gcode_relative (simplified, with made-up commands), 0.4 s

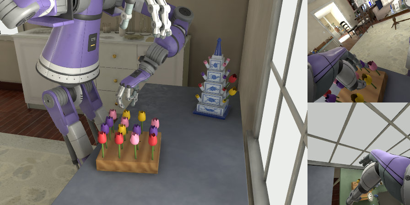R 538 -430 526, 0 0 -100, 97 -26 0, 96, tips 15 -12 123, 21 106 124, 4 106 125, -13 107 122. L 270 -93 169, -6 -16 -98, 34 93 -18, 37, tips 15 -21 125, 24 -73 126, 6 -73 126, -10 -40 66. Base. Camera 836 -944 622, -43 81 -40, 88 47 1

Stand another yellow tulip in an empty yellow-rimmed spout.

T2 G91 G1 X-0.3 Y-0.4 Z-12.4 A0.1 B0.0 C0.0 S37.2
